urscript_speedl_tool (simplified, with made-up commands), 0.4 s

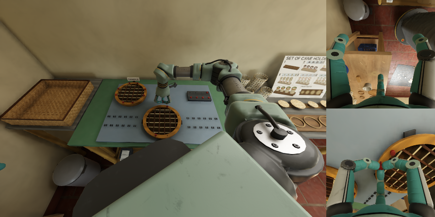R -1 571 489, 0 100 0, -2 0 -100, 7, tips 0 -11 132, 11 6 132, -10 6 132. L -514 328 10, 0 100 0, 86 0 51, 142, tips 0 82 147, 71 -41 147, -71 -41 147. Base. Head -30 53. Camera 644, 0 80 60, 100 0 0

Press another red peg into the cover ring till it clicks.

right: speedl(in_tool([-0.050, 0.023, 0.025, 0.00, 0.00, 0.00]), a=5)
right: rq_move(255)
right: set_thumb([0.000, 0.000, 0.000])
right: set_index([0.000, 0.000, 0.000])
right: set_middle([0.000, 0.000, 0.000])
left: speedl(in_tool([0.000, -0.001, 0.000, 0.00, 0.00, 0.00]), a=5)
left: rq_move(0)
left: set_thumb([0.000, 0.000, 0.000])
left: set_index([0.000, 0.000, 0.000])
left: set_middle([0.000, 0.000, 0.000])
set_base([0.000, 0.000, 0.000])
set_head([0.00, 0.00])
